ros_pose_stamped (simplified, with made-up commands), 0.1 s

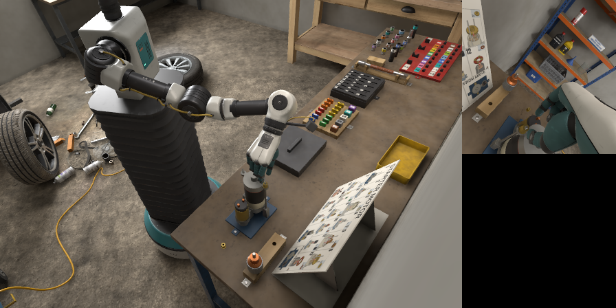R 589 -355 237, -4 -11 -99, -33 -94 12, 13, tips 15 27 125, 15 67 125, 7 43 74, -10 41 66, -22 39 60. Base. Camera 705 -924 970, -24 64 -73, 96 26 -10
pose: {position: {x: 0.5886, y: -0.3547, z: 0.2365}, orientation: {x: 0.984, y: -0.170, z: -0.011, w: 0.058}}
gripper: {position: 0.0130}
thumb: {thumb_x: 0.0152, thumb_y: 0.0270, thumb_z: 0.1247}
index: {index_x: 0.0150, index_y: 0.0668, index_z: 0.1254}
middle: {middle_x: 0.0066, middle_y: 0.0432, middle_z: 0.0739}
ring: {ring_x: -0.0097, ring_y: 0.0405, ring_z: 0.0661}
little: {little_x: -0.0217, little_y: 0.0387, little_z: 0.0596}
base: {forward: 0.0000, left: 0.0000, turn_left: 0.000}

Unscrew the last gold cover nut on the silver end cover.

pose: {position: {x: 0.5884, y: -0.3548, z: 0.2345}, orientation: {x: 0.990, y: -0.127, z: -0.010, w: 0.058}}
gripper: {position: 0.0110}
thumb: {thumb_x: 0.0152, thumb_y: 0.0290, thumb_z: 0.1247}
index: {index_x: 0.0150, index_y: 0.0648, index_z: 0.1254}
middle: {middle_x: 0.0065, middle_y: 0.0433, middle_z: 0.0742}
ring: {ring_x: -0.0098, ring_y: 0.0405, ring_z: 0.0658}
little: {little_x: -0.0215, little_y: 0.0387, little_z: 0.0596}
base: {forward: 0.0001, left: 0.0001, turn_left: 0.000}
